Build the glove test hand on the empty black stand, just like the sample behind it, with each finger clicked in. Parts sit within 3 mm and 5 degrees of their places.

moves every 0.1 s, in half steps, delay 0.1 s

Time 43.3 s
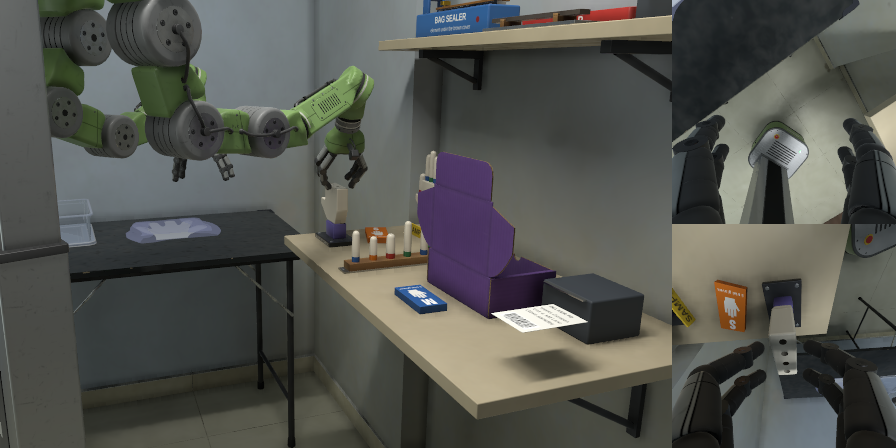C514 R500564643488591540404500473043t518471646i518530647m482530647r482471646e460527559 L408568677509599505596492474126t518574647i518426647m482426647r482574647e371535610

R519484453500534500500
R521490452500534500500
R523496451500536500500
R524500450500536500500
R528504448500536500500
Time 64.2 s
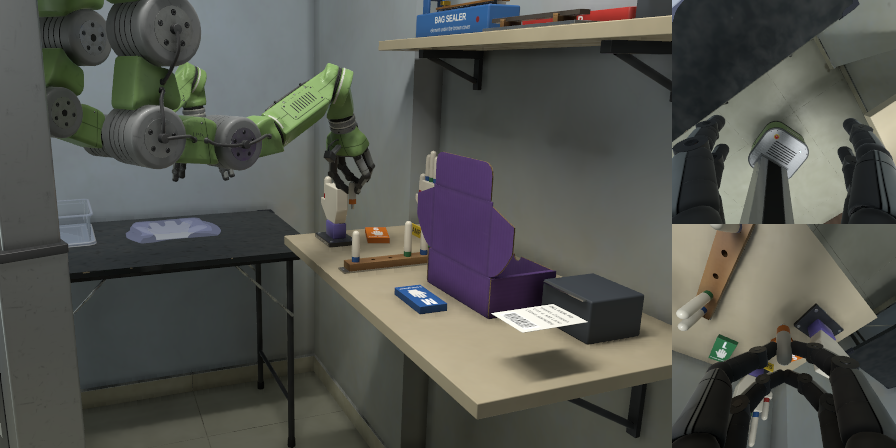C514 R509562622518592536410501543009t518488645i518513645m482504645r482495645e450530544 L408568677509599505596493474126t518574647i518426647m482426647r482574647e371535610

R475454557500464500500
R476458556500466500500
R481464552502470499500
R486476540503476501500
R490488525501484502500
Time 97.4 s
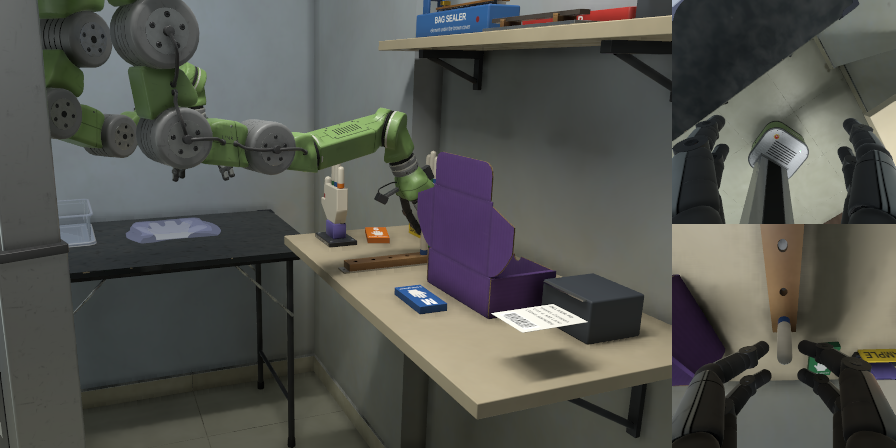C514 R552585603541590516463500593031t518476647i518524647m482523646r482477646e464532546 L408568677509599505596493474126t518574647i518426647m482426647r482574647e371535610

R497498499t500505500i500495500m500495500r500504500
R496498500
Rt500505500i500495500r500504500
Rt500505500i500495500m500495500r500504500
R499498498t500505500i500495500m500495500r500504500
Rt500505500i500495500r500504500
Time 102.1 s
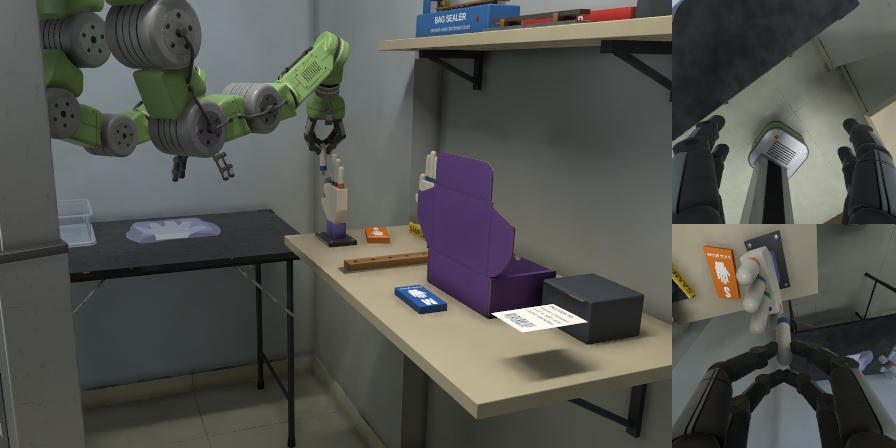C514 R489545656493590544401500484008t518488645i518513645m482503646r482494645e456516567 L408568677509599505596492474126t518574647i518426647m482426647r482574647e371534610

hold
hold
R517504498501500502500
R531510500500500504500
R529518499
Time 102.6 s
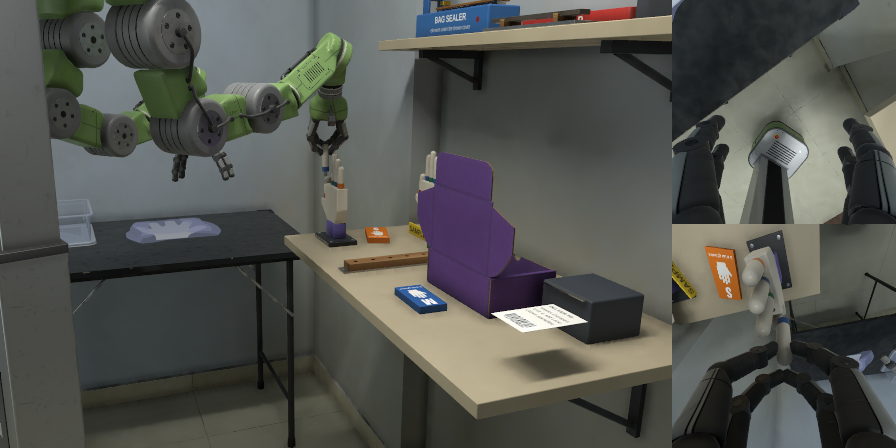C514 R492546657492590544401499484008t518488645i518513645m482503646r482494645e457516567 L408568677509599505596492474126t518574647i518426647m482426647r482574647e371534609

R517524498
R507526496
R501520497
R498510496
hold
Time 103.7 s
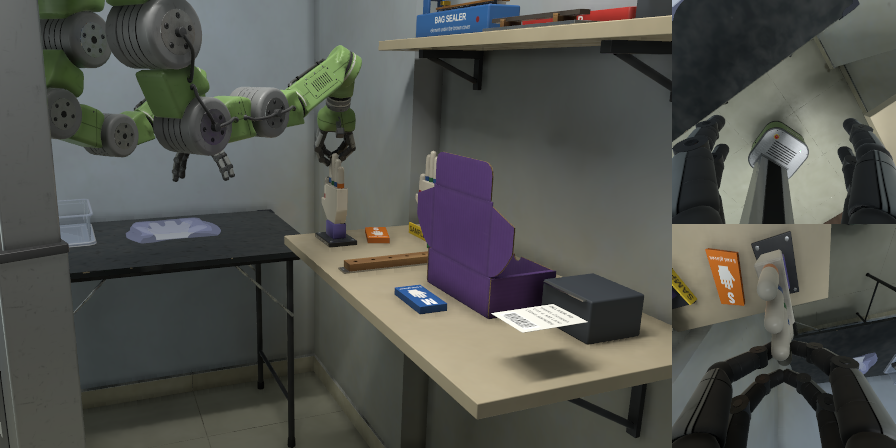C514 R495553657491589544401498484008t518488645i518513645m482503646r482494645e460519568 L408568677509599505596492474126t518574647i518426647m482426647r482574647e371534610

R500532496t500532480
R501542497
R501548497t500533479i500454465
R500548496
R500544496
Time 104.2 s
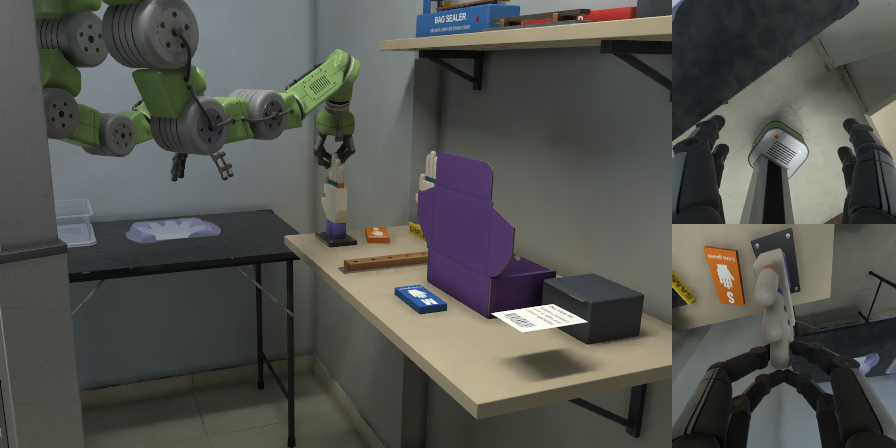C514 R495554657492589545401499484008t518489644i518513645m482503646r482494645e460520568 L407568677509599505596492474126t518574647i518426647m482426647r482574647e371534610

R500530496497498504500
R500514496
R499498498
R499486498
R498486496
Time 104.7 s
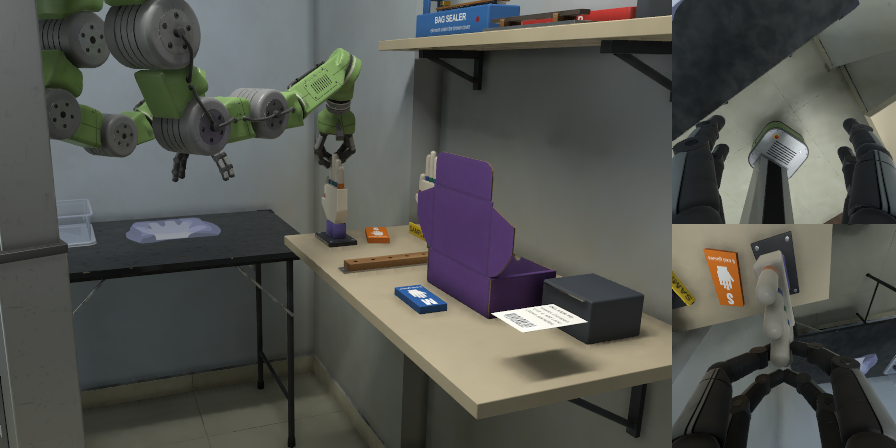C514 R495554657490590544401498483008t518489645i518513645m482503646r482494645e460519568 L408568677509599505596493474126t518574647i518426647m482426647r482574647e371535610

hold
R497490495
hold
hold
hold
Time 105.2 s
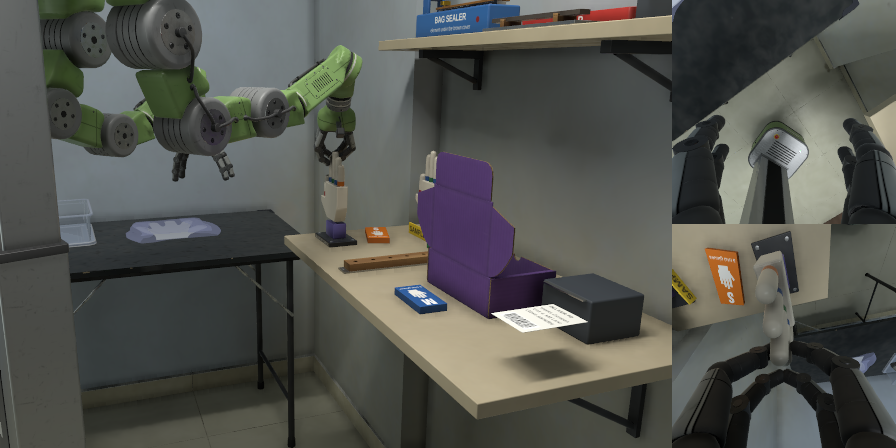C514 R495552657490589544401497483008t518488645i518513645m482503646r482494645e460518568 L408568677509599505596492474126t518574647i518426647m482426647r482574647e371534609

hold
hold
hold
R496502495t500518491i500473486m500473483r500526484
R496508495499498498500t499500500i500499500m500499500r500501500
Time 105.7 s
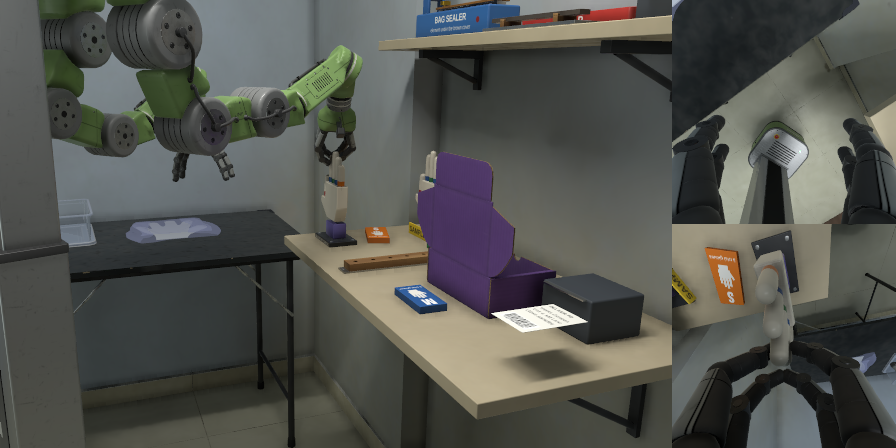C514 R495553657490589544401497483008t518488645i518513645m482503646r482494645e460518568 L408568677509599505596493474126t518574647i518426647m482426647r482574647e371534609

R496508497t500499500i500501500m500501500r500499500
Rt500499500i500501500m500501500r500499500
Rt500499499i500501499m500501499r500499499
Rt500498499i500502499m500502499r500499499
Rt500490500i500509500m500512500r500488500
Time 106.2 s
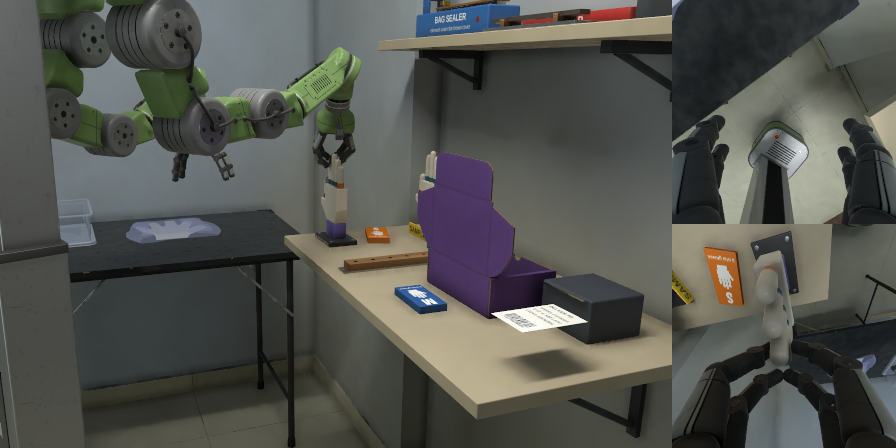C514 R495554657490590544402498482014t518485645i518515645m482506646r482491646e460519568 L408568677509599505596492474126t518574647i518426647m482426647r482574647e371534609

R500496496t501482501i500516501m500521501r500481501
R500482496t501480502i500519502m500525501r500477501
R499466494t500481501i500520501m500524500r500478500
R496460487t500483501i500519501m500522500r500479500
R492462475t500489500i500513500
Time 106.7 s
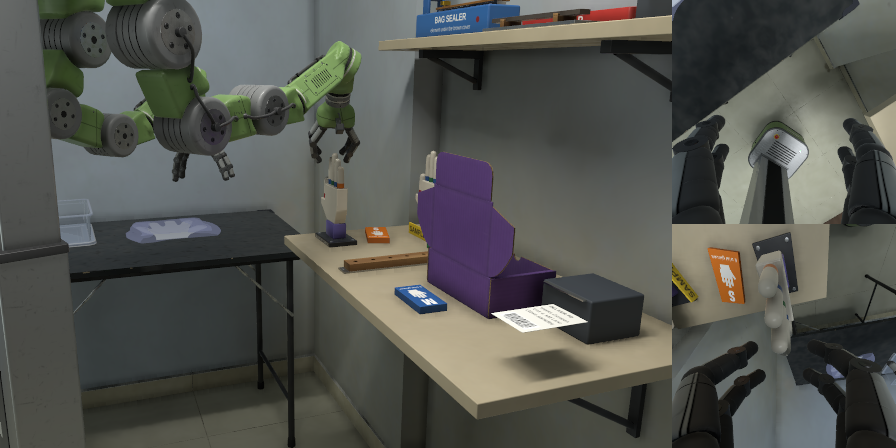C514 R495549656491590544402498482059t518461647i518537647m482533647r482467647e460517568 L408568677509599505596492474126t518574647i518426647m482426647r482574647e371534610

R486464453t500495500i500506500r500491500
R477464435t500500499
R465472424t500501500
R455480417
R452486421
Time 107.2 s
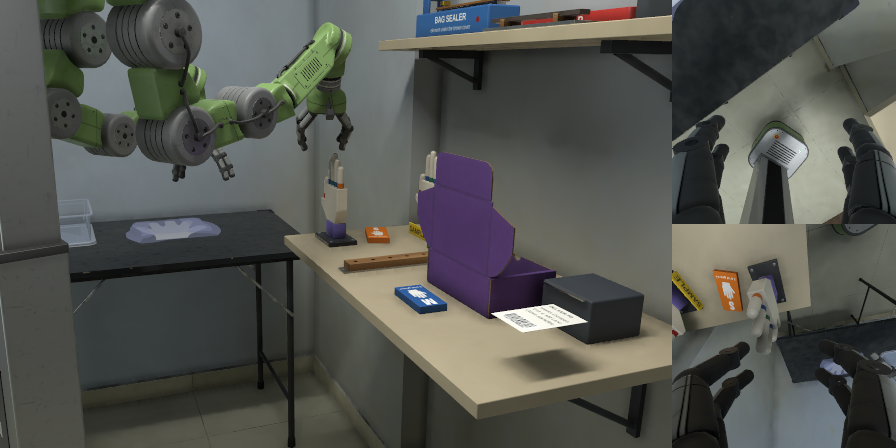C514 R488541641491589544401499483075t518454647i518546647m482545647r482455647e455518558 L408568677509599505596492474126t518574647i518426647m482426647r482574647e371534610

R453490432
R463496447
R477498462
R489500478
hold
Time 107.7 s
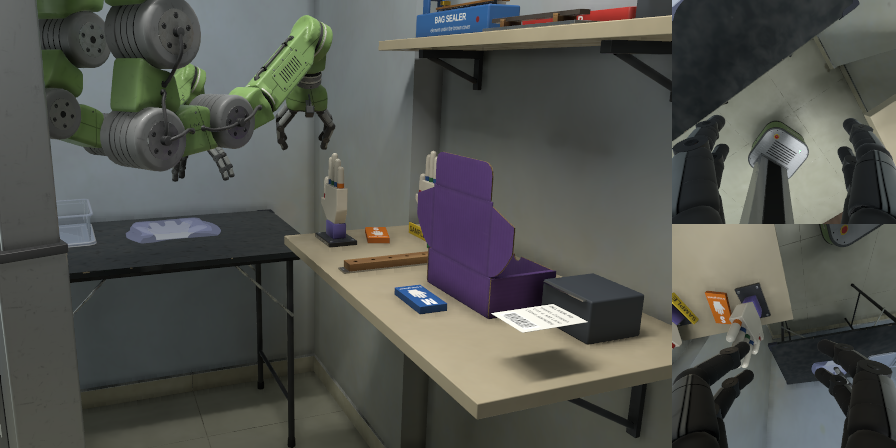C514 R479538627491589544402499483075t518454647i518546647m482545647r482455647e446521545 L408568677509599505596492474126t518574647i518426647m482426647r482574647e371534610

hold
hold
hold
hold
Re509530513
Re509530513
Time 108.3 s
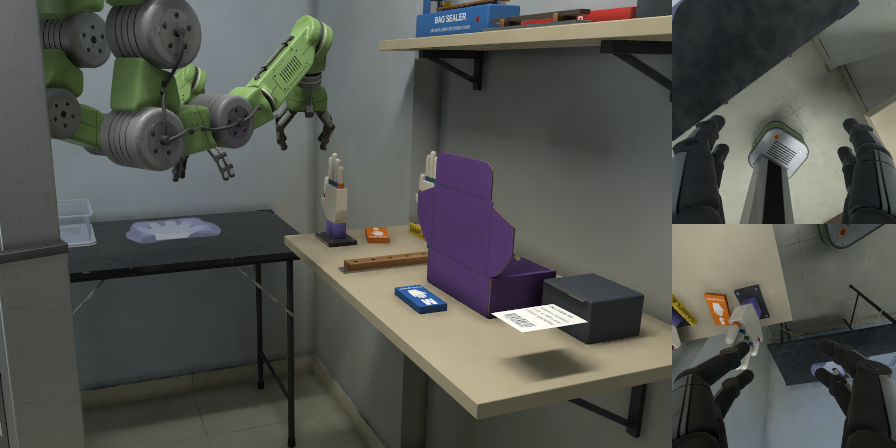C514 R479539627490590543402498482075t518454647i518546647m482545647r482455647e446521545 L408568677509599505596492474126t518574647i518426647m482426647r482574647e371534610

hold
hold
hold
R498498496
hold
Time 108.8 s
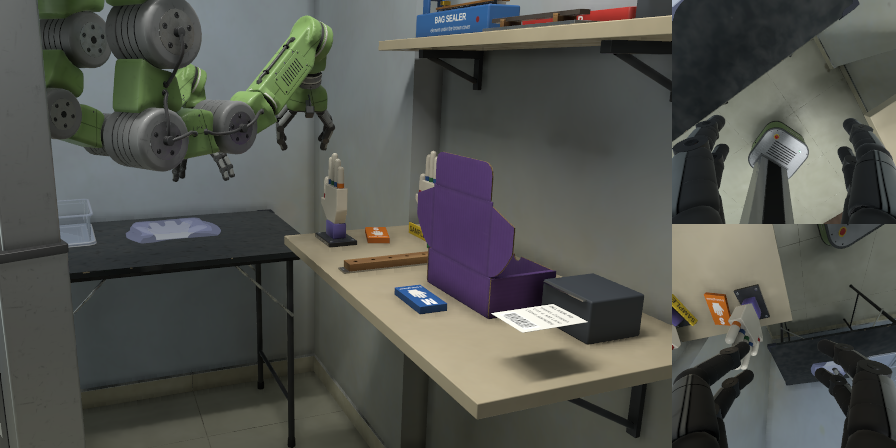C514 R479539627490590544402498483075t518454647i518546647m482545647r482455647e447524546 L408568677509599505596493474126t518574647i518426647m482426647r482574647e371534610

hold
hold
hold
hold
hold
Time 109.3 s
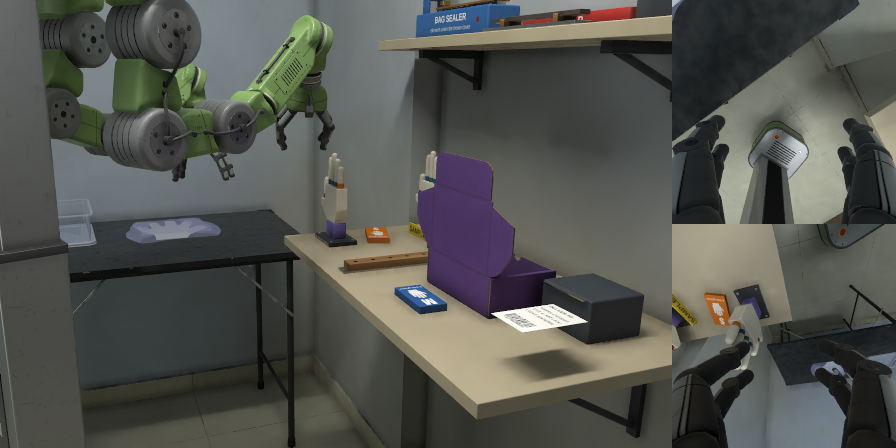C514 R479539627490590543402498482075t518454647i518546647m482545647r482455647e447523546 L408568677509599505596492474126t518574647i518426647m482426647r482574647e371534610

done
